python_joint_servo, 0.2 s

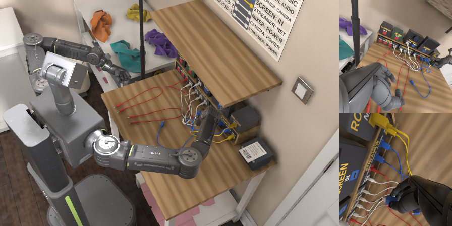R joints 85 56 -94 83 110 -55 139, 613 -233 123, 47 82 -34, -18 -28 -94, 7, tips 12 31 105, 20 49 106, 5 51 106, -9 36 47, -18 35 43. L joints 94 74 -101 129 97 -32 80, 430 122 193, -22 -86 -47, -91 1 41, 10, tips 15 -23 91, 15 -55 91, 6 -37 63, -8 -34 55, -18 -33 50. Torso joints 658. Base. Camera -246 -806 1395, 46 42 -78, 71 -70 4
right.servo_j([1.483, 0.978, -1.638, 1.450, 1.917, -0.955, 2.431])
right.gripper.move(0.007)
right.move_thumb(0.012, 0.031, 0.105)
right.move_index(0.020, 0.049, 0.106)
right.move_middle(0.005, 0.051, 0.106)
right.move_ring(-0.009, 0.036, 0.047)
right.move_little(-0.018, 0.035, 0.043)
left.servo_j([1.643, 1.298, -1.768, 2.243, 1.695, -0.565, 1.388])
left.gripper.move(0.010)
left.move_thumb(0.015, -0.023, 0.091)
left.move_index(0.015, -0.055, 0.091)
left.move_middle(0.006, -0.037, 0.063)
left.move_ring(-0.008, -0.034, 0.055)
left.move_little(-0.018, -0.033, 0.050)
torso.move(0.658)
base.move(0.000, 0.000, 0.000)

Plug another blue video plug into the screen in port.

right.servo_j([1.420, 1.008, -1.586, 1.418, 2.026, -0.865, 2.468])
right.gripper.move(0.000)
right.move_thumb(0.014, 0.046, 0.099)
right.move_index(0.019, 0.041, 0.103)
right.move_middle(0.004, 0.044, 0.103)
right.move_ring(-0.009, 0.036, 0.046)
left.move_thumb(0.015, -0.022, 0.091)
left.move_index(0.014, -0.056, 0.091)
left.move_middle(0.006, -0.037, 0.062)
left.move_little(-0.018, -0.033, 0.049)
